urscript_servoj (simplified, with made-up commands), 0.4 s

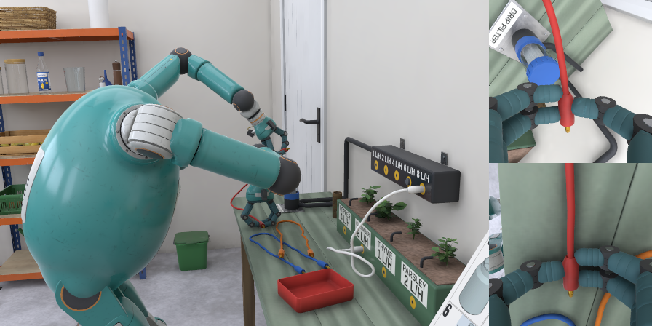R joints 85 22 -69 92 66 -92 86, 424 50 -3, 0 0 -100, 100 -4 0, 7, tips 0 -13 126, 12 12 129, -12 12 129. L joints 139 72 -123 118 65 -46 -65, 580 200 202, 60 -5 -80, 72 47 51, 7, tips 0 9 127, 12 -15 129, -12 -15 129. Torso joints 425. Base. Camera -99 -1248 497, 34 92 -20, 94 -35 -3
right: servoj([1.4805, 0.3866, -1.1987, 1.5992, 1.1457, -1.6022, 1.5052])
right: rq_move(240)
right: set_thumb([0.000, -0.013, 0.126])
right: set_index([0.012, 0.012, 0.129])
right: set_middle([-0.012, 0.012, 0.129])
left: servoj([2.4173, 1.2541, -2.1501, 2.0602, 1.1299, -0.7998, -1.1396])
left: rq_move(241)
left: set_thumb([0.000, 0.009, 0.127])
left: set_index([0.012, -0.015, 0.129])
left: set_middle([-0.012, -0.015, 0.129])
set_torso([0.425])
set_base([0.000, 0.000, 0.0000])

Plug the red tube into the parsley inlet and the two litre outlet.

right: servoj([1.5149, 0.4140, -1.1571, 1.6586, 1.1902, -1.6598, 1.5234])
right: rq_move(255)
right: set_thumb([0.000, -0.002, 0.121])
right: set_index([0.012, 0.001, 0.124])
right: set_middle([-0.012, 0.001, 0.124])
left: servoj([2.5004, 1.3208, -2.0822, 2.1701, 1.2415, -0.9003, -0.9627])
left: rq_move(255)
left: set_thumb([0.000, -0.001, 0.120])
left: set_index([0.012, -0.004, 0.124])
left: set_middle([-0.012, -0.005, 0.124])
